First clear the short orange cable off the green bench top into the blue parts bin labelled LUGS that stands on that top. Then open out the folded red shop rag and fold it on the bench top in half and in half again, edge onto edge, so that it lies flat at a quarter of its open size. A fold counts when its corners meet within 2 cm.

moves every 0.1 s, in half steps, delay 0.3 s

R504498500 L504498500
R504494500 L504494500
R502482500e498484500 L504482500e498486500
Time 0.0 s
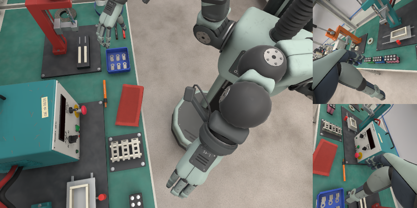C566 R467625372499600500443499418081t513490603i518589604m503590605r489590602e537553378 L519607260501600500557500582081t513510603i518411604m503411605r489410602e599567307

R502464500e496466500 L504466500e498468500
R504450500e498454500 L504452500e496456500
R504442500e502454502 L504442502e494458503
R504448500e500456502 L504448502e494460501
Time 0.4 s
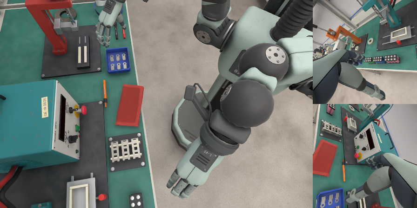C566 R467621372500600500443499418081t513490603i518589604m503590605r489590602e538550378 L519603260501600500557499582081t513510603i518411604m503411605r489410602e599563307

R502452500e498456500 L504452500e496460502
R502456500e496458500 L502458500e496460500
R502456500e496458500 L502456500e498460500
R504456500e496458500 L504456500e498458500
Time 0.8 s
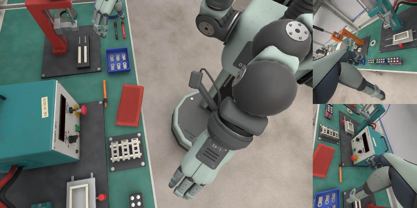C566 R467611372499600500443499418081t513490603i518589604m503590605r489590602e538540378 L519592260501600500557500582081t513510603i518411604m503411605r489410602e598554308

R504458502e496458498 L506458501e498458498
R504468502e493458495 L504468500e501458494
R504484500e492474497 L504484500e499474494
hold
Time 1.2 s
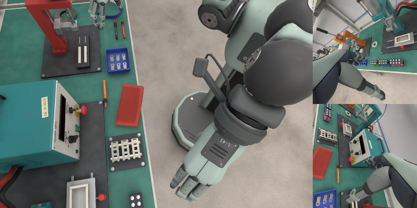C566 R467602372500600500443499418081t513490603i518589604m503590605r489590602e538531378 L519584260501600500557500582081t513510603i518411604m503411605r489410602e598545308

hold
hold
hold
hold
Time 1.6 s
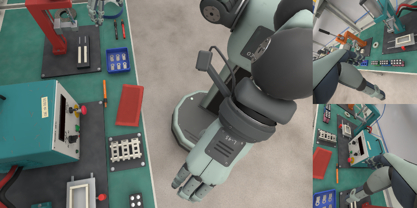C566 R467600372500600500442500418081t513490603i518589604m503590605r489590602e537528378 L519582260501600500557499582081t513510603i518411604m503411605r489410602e599542307

Rr500499500 L504498502
Ri501500500m501500500r500485501
Ri502500500r501459492
Rm502500500r502447467
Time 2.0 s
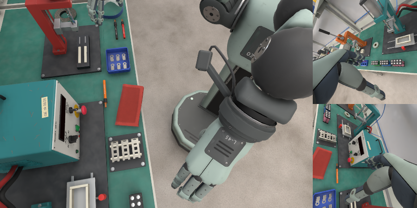C566 R467600372499600500443499418081t513490603i518589604m503590605r489590602e537528378 L519582260501600500557500582081t513510603i518411604m503411605r489410602e599542307

Rr502461457
Rr502483465
Rr501497484
Rr500499494
